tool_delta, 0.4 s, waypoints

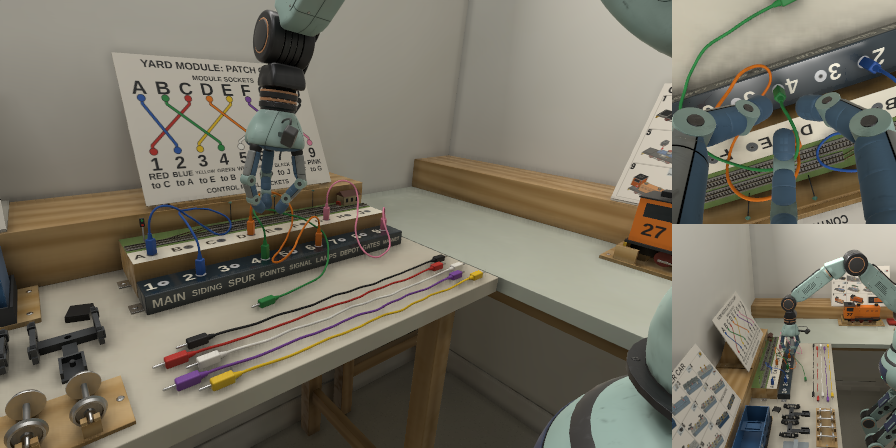R -104 185 630, -9 99 -10, -98 -7 17, 21, tips 0 -18 147, 16 9 147, -16 9 147. Base. Camera 326, 1 33 94, 100 -4 0

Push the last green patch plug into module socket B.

R538454563470545509501t500500500i501500500m500500500 B500500500
